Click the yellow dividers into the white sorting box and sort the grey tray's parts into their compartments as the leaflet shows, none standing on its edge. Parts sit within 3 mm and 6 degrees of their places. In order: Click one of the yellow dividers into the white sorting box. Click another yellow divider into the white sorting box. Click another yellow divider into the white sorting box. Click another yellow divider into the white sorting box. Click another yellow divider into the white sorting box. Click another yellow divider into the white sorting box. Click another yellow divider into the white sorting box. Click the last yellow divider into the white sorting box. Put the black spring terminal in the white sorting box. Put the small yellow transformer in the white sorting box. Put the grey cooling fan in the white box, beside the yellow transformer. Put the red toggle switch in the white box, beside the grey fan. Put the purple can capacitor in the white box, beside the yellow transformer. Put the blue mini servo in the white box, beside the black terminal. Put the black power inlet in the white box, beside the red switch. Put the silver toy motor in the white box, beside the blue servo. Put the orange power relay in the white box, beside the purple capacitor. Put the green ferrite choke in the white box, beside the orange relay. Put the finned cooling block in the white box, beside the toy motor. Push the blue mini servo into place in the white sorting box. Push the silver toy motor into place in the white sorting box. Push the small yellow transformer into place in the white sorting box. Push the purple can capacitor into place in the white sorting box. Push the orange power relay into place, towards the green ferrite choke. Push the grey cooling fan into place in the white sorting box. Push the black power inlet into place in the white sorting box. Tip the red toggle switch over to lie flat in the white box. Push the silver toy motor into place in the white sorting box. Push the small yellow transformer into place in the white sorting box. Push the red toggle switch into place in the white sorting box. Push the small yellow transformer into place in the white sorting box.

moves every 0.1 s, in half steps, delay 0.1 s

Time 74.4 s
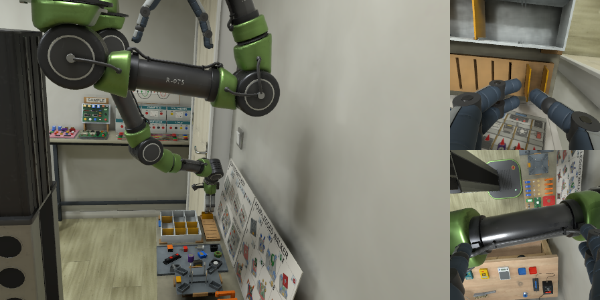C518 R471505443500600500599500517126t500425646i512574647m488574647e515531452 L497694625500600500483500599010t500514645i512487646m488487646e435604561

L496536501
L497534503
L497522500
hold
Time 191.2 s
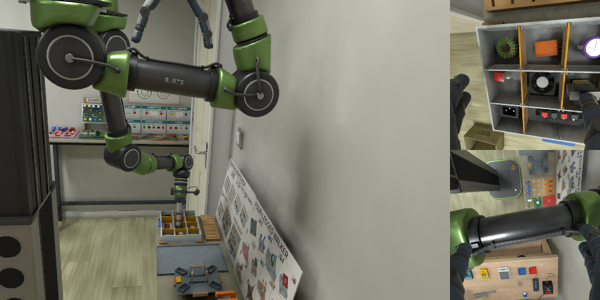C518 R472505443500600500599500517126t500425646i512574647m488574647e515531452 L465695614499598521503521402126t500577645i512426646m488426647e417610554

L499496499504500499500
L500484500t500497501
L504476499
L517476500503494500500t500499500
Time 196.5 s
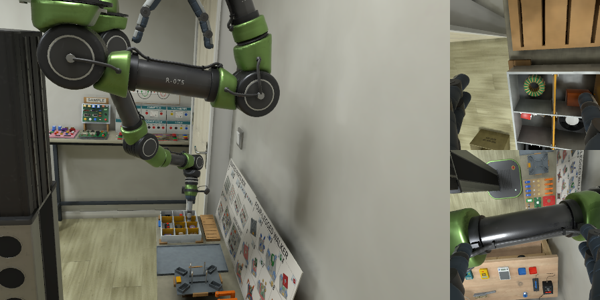C518 R472505443500600500599500517126t500425646i512574647m488574647e515531452 L477699627500598521501521402126t500576645i512426646m488426647e430603571

L514500508
L514500508
hold
L504500501t500498501
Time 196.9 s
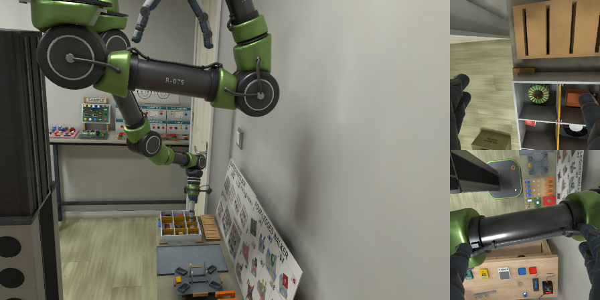C518 R472505443500600500599500517126t500425646i512574647m488574647e515531452 L479699629500598521500521402126t500575645i512426646m488426647e432601573

hold
hold
L499498499t500498501
L499492499
L499478499
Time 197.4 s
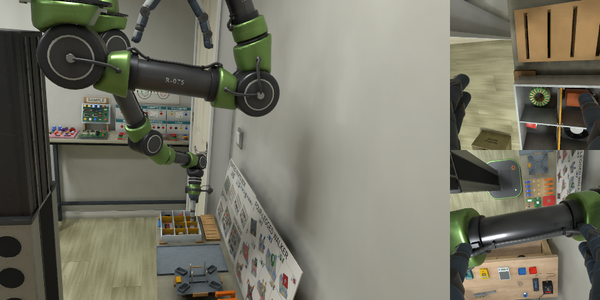C518 R472505443500600500599500517126t500425646i512574647m488574647e515531452 L480699629500598521500521402126t500575645i512426646m488426647e432601573

L499464499t500499501
L494460497t500501500
L487466496503498500500
L473478496501492499500
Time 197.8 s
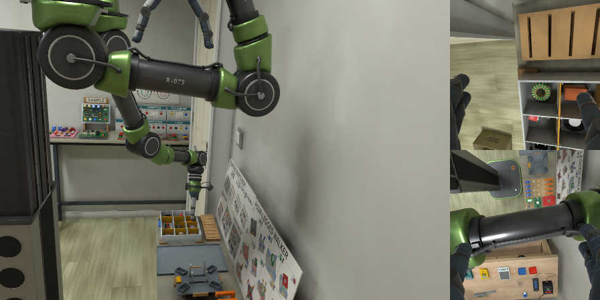C518 R472505443500600500599500517126t500425646i512574647m488574647e515531452 L479693629500598522501522402126t500574646i512426646m488426647e429604570

L456488493500488500500
L438494492500482500500
L428500491500482500500
L436512493500484500500
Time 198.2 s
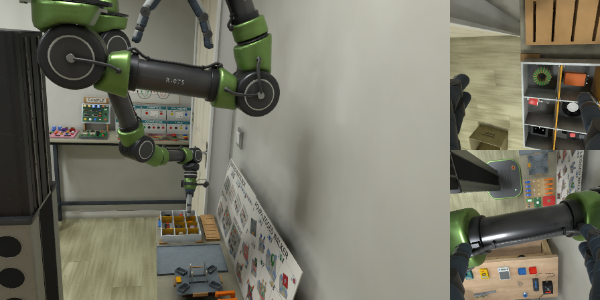C518 R472505443500600500599500517126t500425646i512574647m488574647e515531452 L471691628498598522509522403126t500574646i512426646m488426647e423607564

L455524495500488500500
L476534496
L490538496
L497532497
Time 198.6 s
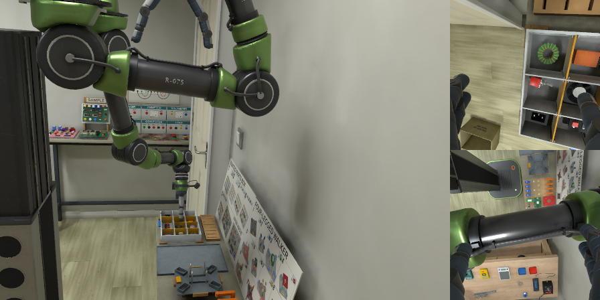C518 R471505443500600500599500517126t500425646i512574647m488574647e515531452 L464696627497598522515522404126t500574646i512426646m488426647e421607563

L499522499
hold
hold
L497502497501500501500
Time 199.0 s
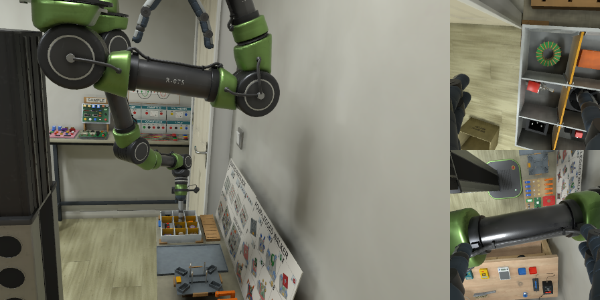C518 R472505443500600500599500517126t500425646i512574647m488574647e515531452 L464699628497598521515521404126t500575645i512426646m488426647e421607565

hold
hold
L490502496501490501500
L480502494503480500500
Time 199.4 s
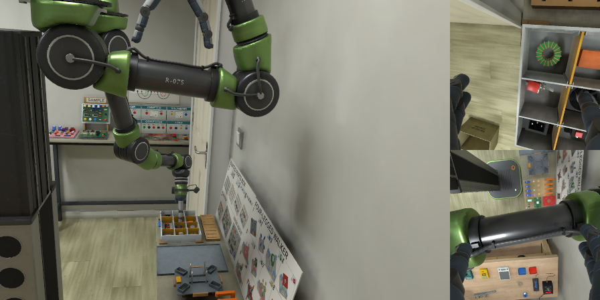C518 R472505443500600500599500517126t500425646i512574647m488574647e515531452 L464699628496598521516521404126t500575645i512426646m488426647e421607565

L480502494503482500500
L487502496503490500500
L494500497
L497494497
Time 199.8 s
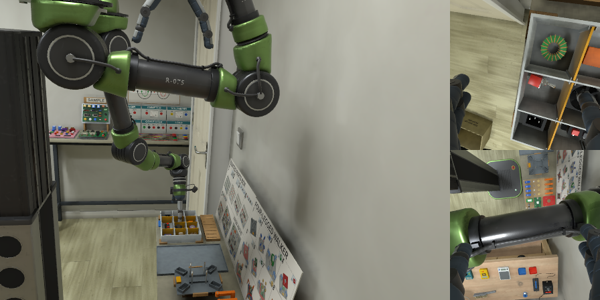C518 R471505443500600500599500517126t500425646i512574647m488574647e515531452 L461699627495598521525521405126t500576645i512426646m488426647e420607563

L497476497
L496460499
L489454506500502500500
L477462517500504500500
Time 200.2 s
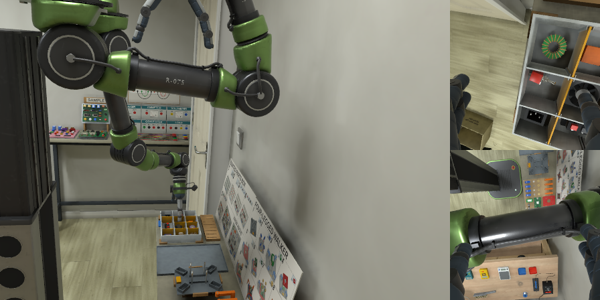C518 R472505443500600500599500517126t500425646i512574647m488574647e515531452 L461695627495598522525522406126t500575646i512426646m488426647e418608561

L456476536500508500500
L442490550500512500500
L440502553500514500500
L449510543500512500500
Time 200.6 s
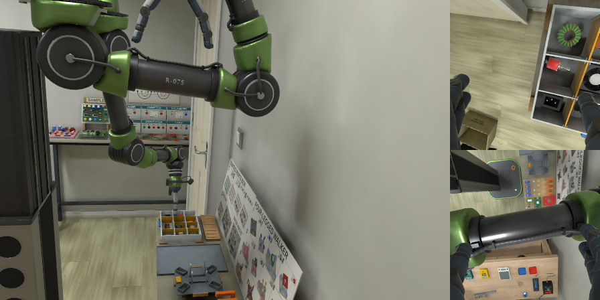C518 R472505443500600500599500517126t500425646i512574647m488574647e515531452 L453691634496598522519522404126t500575646i512426646m488426647e417607565

L468524524
L485532510
L496530501501500501500
L499520499
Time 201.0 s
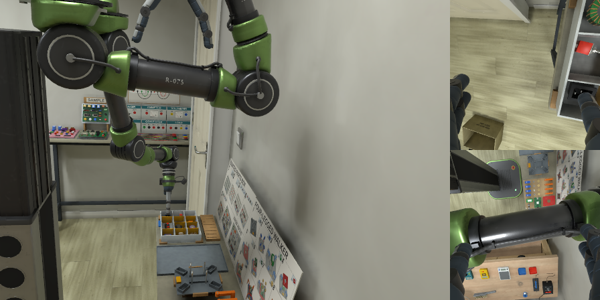C518 R472505443500600500599500517126t500425646i512574647m488574647e515531452 L448696639497598521515521404126t500575646i512426646m488426647e418606569

L500510497
hold
hold
L491502497500494500500
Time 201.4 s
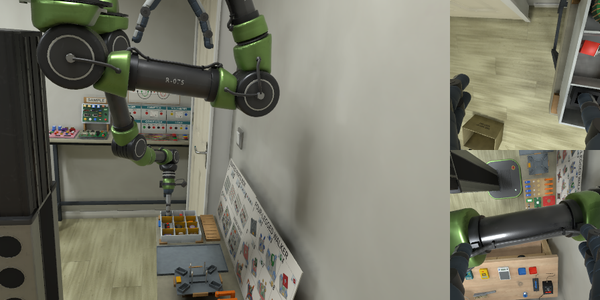C518 R472505443500600500599500517126t500425646i512574647m488574647e515531452 L448698639497598521515522404126t500575646i512426646m488426647e418606570

L486502494501488501500
L482502493501482501500
L480500492503482500500t500501500
hold
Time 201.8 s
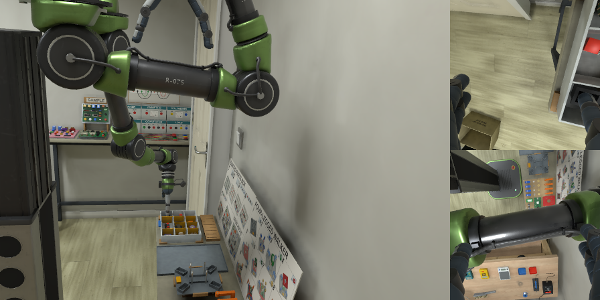C518 R472505443500600500599500517126t500425646i512574647m488574647e515531452 L446698638495598521522521405126t500575646i512426646m488426647e417606568

L490500496503494500500
L494498497t500499500
L497494497
L497480497
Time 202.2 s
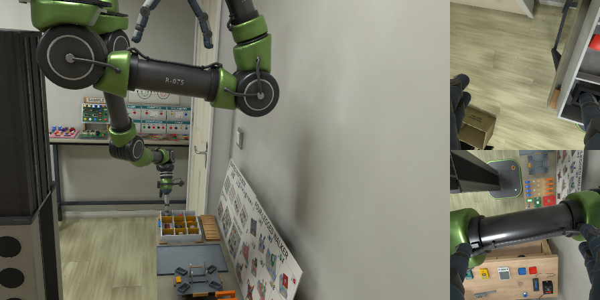C518 R472505443500600500599500517126t500425646i512574647m488574647e515531452 L445698638494598521526522406126t500576645i512426646m488426647e416607567

L501464499
L513462501500500500500
L528468508
L550480515
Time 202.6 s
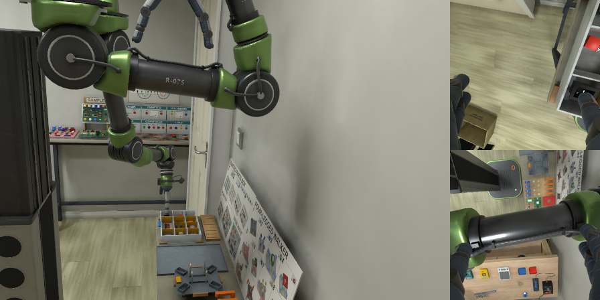C518 R472505443500600500599500517126t500425646i512574647m488574647e515531452 L445693638494597522526522406126t500575645i512426646m488426647e416607566

L568488522
L569494521
L558496518
L537502511
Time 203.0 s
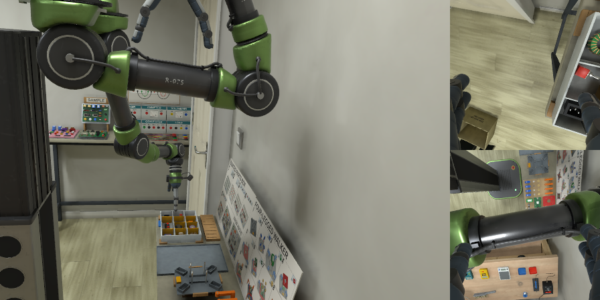C518 R472505443500600500599500517126t500425646i512574647m488574647e515531452 L458691642494598521526522406126t500575645i512426646m488426647e422604574

L520510506
L508522500
L501530499
L499528499
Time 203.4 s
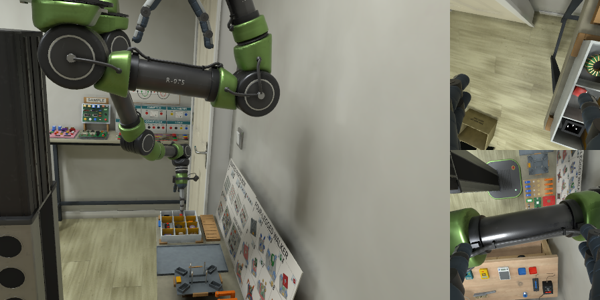C518 R472505443500600500599500517126t500425646i512574647m488574647e515531452 L462694644494598521526522406126t500575645i512426646m488426647e425601577

L499520499
hold
hold
hold
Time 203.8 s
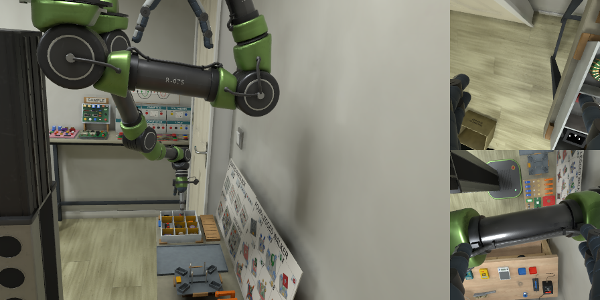C518 R472505443500600500599500517126t500425646i512574647m488574647e515531452 L462697644494598521526522406126t500575645i512426646m488426647e426600579

hold
L491502494503496500500
L484502493503492500500
L477502492501490501500
L476502490501488501500
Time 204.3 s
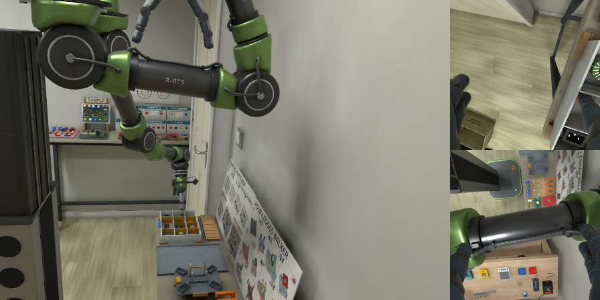C518 R472505443500600500599500517126t500425646i512574647m488574647e515531452 L460697643494598521529521407126t500576645i512426646m488426647e424601578

L476502490501488501500
L476502490503488500500t500499501
L476502490503490500500
L476500490501490501500t500498501
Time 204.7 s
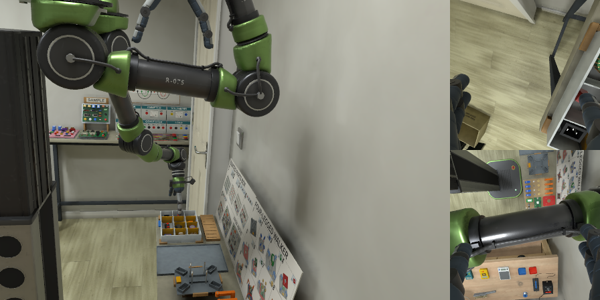C518 R472505443500600500599500517126t500425646i512574647m488574647e515531452 L457697642492598520536521409126t500576645i512426646m488426647e422603575

L476502490501490501500
L477502492501490501500
Lt500498501
hold
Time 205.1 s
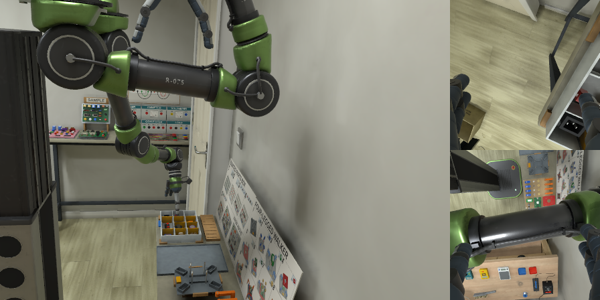C518 R472505443500600500599500517126t500425646i512574647m488574647e515531452 L453697641491598519542521411126t500576645i512426646m488426647e420604573

L497500497
L503500497t500497501
L506500497
L507502499
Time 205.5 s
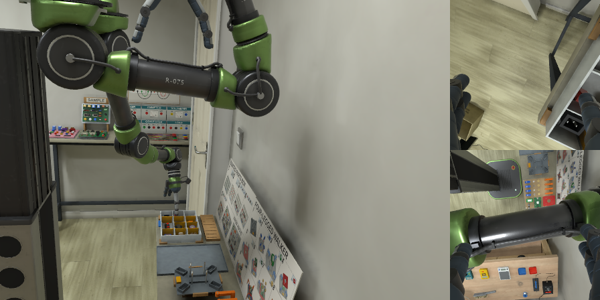C518 R472505443500600500599500517126t500425646i512574647m488574647e515531452 L453697641491598519542521412126t500575646i512426646m488426647e420604573

L508502500
L508502500
L508504500
L508504500
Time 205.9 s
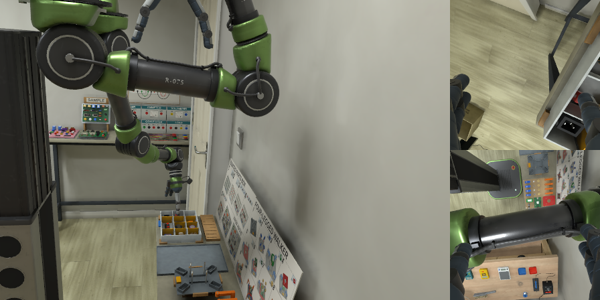C518 R472505443500600500599500517126t500425646i512574647m488574647e515531452 L455697641491598519542521412126t500575646i512426646m488426647e421604574

L507506499
L506506497
L503504497
hold
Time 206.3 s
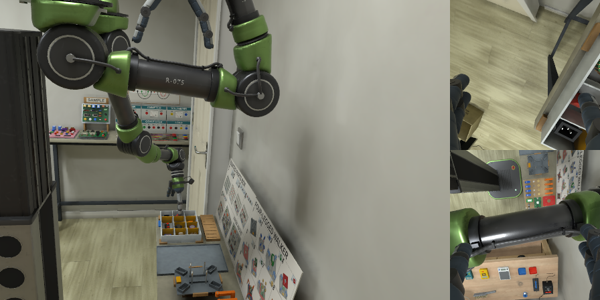C518 R472505443500600500599500517126t500425646i512574647m488574647e515531452 L457697642491598519542521412126t500575646i512426646m488426647e422603575

L497498497t500499500
L496494496
L496480496
L497466497
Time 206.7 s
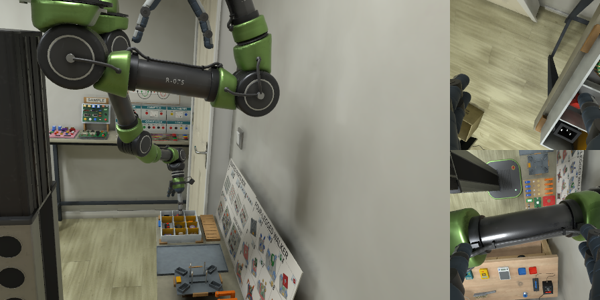C518 R472505443500600500599500517126t500425646i512574647m488574647e515531452 L457697641491598519542521412126t500574645i512426646m488426647e422604574

L500462494
L501466487500502497500t500501500
L504474470500506492500
L510478453497510486500
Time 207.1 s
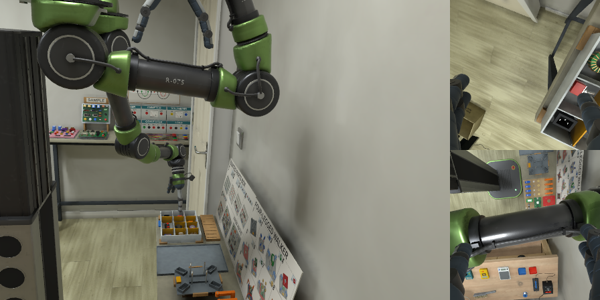C518 R472505443500600500599500517126t500425646i512574647m488574647e515531452 L457691640492598520541521411126t500574646i512426646m488426647e420606569

L515478428494516477500
L521474408493520470500
L522470390493524465500
L525466381493526462500
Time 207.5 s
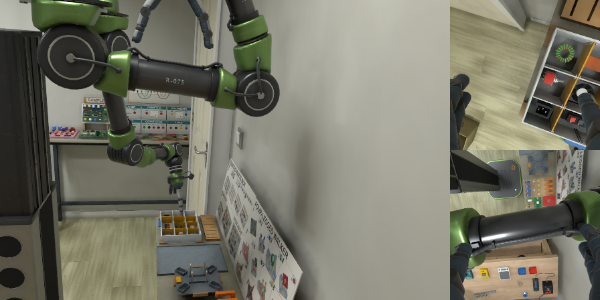C518 R472505443500600500599500517126t500425646i512574647m488574647e515531452 L461687627508598516535513407126t500575646i512426646m488426647e414610555

L523468385493526465500
L522472398493524468500
L518480422494518475500
L512486445494514480500
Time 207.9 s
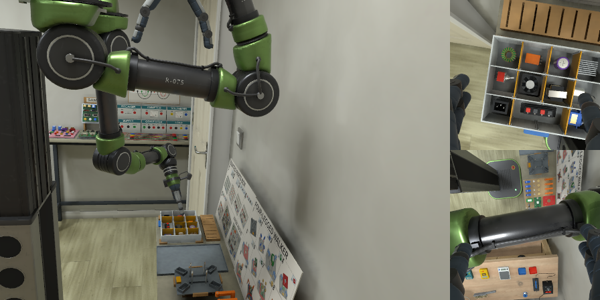C518 R472505443500600500599500517126t500425646i512574647m488574647e515531452 L466681607530595510521503402126t500575646i512426646m488426647e407611542

L505492469
hold
L499498496
hold
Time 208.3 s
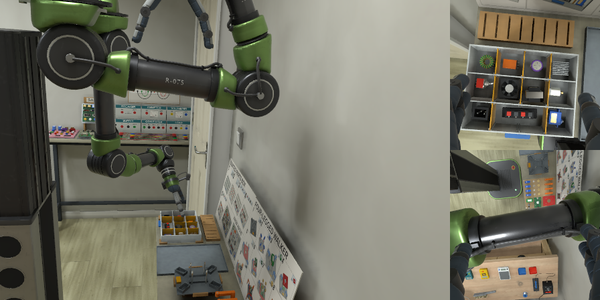C518 R472505443500600500599500517126t500425646i512574647m488574647e515531452 L467680602537593506517500401126t500575646i512426646m488426647e406612539

hold
L500510500504498513500
L501524501510498527500
L501540504516496544500
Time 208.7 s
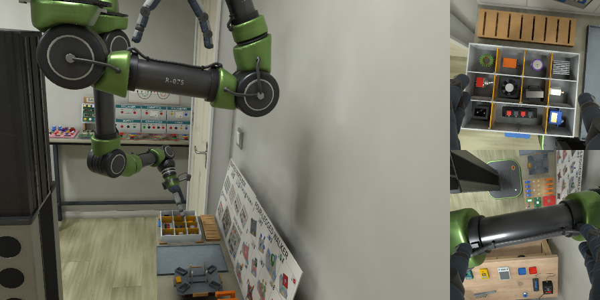C518 R472505443500600500599500517126t500425646i512574647m488574647e515531452 L467682602530595509518503402126t500575646i512426646m488426647e407612540

L503546506520496551500
L503542506520494548500
L503532503516496538500
L499528501509498523500
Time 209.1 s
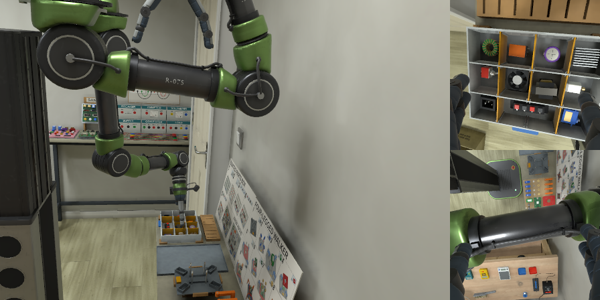C518 R472505443500600500599500517126t500425646i512574647m488574647e515531452 L467690603501598520517520403126t500575646i512426646m488426647e410611544

L499526501504500510500
L497530500
L499534499
L499528499
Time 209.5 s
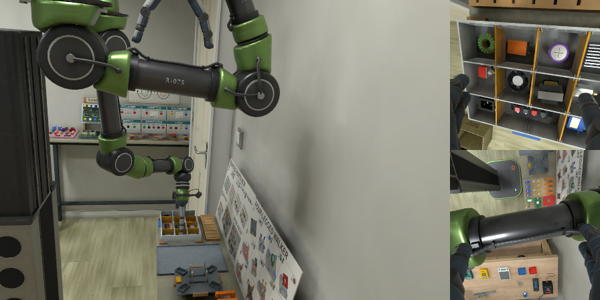C518 R472505443500600500599500517126t500425646i512574647m488574647e515531452 L467695604496598522516522404126t500575646i512426646m488426647e412611546

L499520499500500500500
L499510499
hold
hold
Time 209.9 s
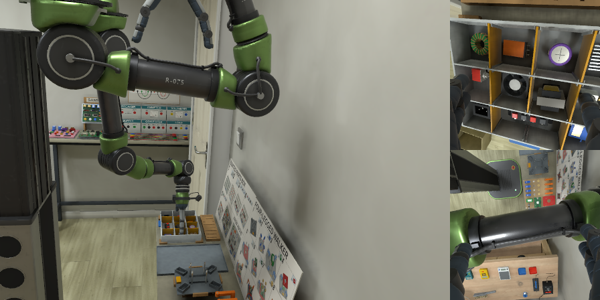C518 R472505443500600500599500517126t500425646i512574647m488574647e515531452 L467698604497598521516522404126t500575645i512426646m488426647e413611547

L497502494
L499502493
L497502492
L497502492
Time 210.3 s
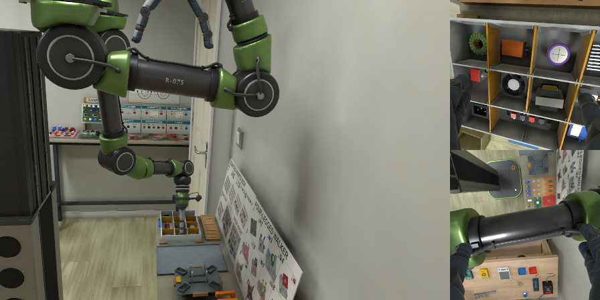C518 R472505443500600500599500517126t500425646i512574647m488574647e515531452 L467698603497598521516521404126t500575646i512426646m488426647e413611547

hold
L496502493
L496498496
L497494497
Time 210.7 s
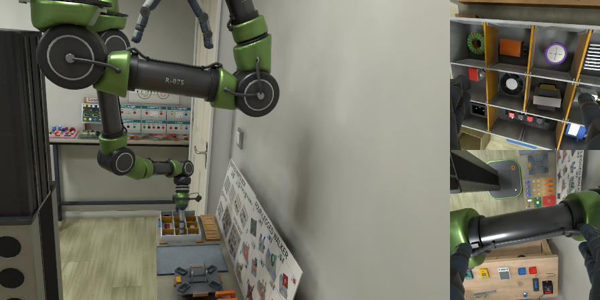C518 R472505443500600500599500517126t500425646i512574647m488574647e515531452 L467698602497598521516521404126t500575646i512426646m488426647e412611546

L497478497t500501500
L497462500
L494460506
L489470514t500499500
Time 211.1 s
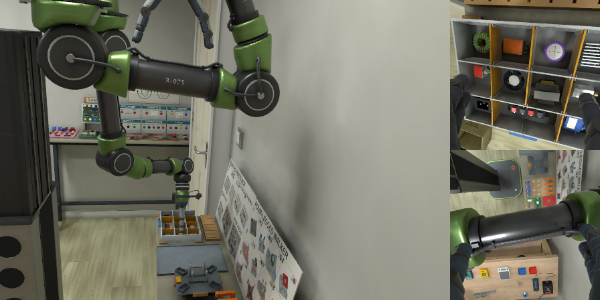C518 R472505443500600500599500517126t500425646i512574647m488574647e515531452 L467693603497598522516522404126t500576646i512426646m488426647e411611545

L478484531t500499500
L469494548
L468500550
L475504540
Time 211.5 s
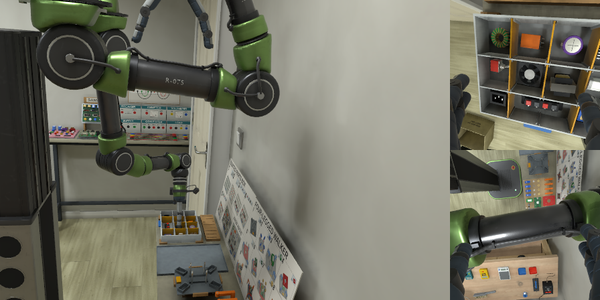C518 R472505443500600500599500517126t500425646i512574647m488574647e515531452 L462691610497598522516522404126t500575646i512426646m488426647e412611547

L483514523
L490524510
L494524503
L497518500
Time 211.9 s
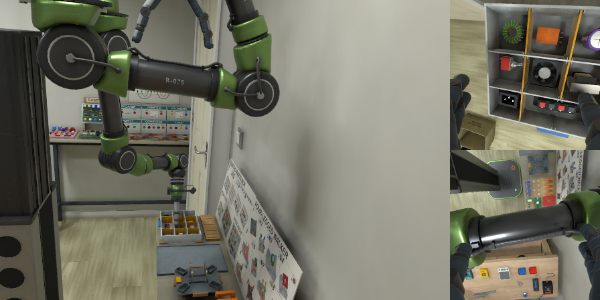C518 R472505443500600500599500517126t500425646i512574647m488574647e515531452 L460695613496598522516522404126t500575645i512426646m488426647e413611549

L499512499
hold
hold
hold
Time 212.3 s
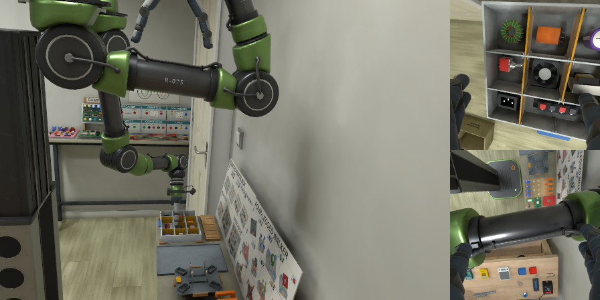C518 R471505443500600500599500517126t500425646i512574647m488574647e515531452 L460695613497598520516520403126t500576645i512426646m488426647e414610551

hold
L500506497
L503504497507504501500
L508504497507512501500t500498501
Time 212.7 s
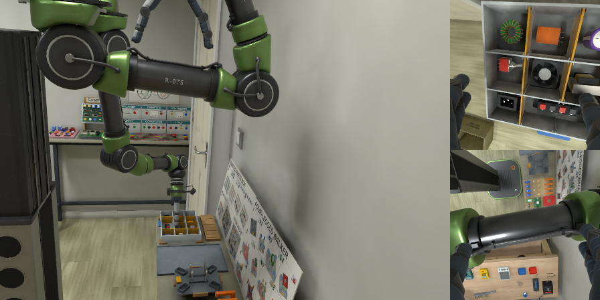C518 R472505443500600500599500517126t500425646i512574647m488574647e515531452 L461695613497598520515520403126t500576645i512426646m488426647e414611551

L514504500506518500500
L517504500504520501500
L517504500504518501500
L511504500504512501500
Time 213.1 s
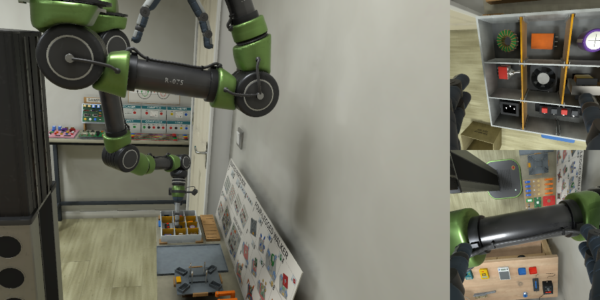C518 R472505443500600500599500517126t500425646i512574647m488574647e515531452 L463695614499598520504520402126t500576645i512426646m488426647e416610553

hold
L501504499
hold
L500502497t500497502
L499496499
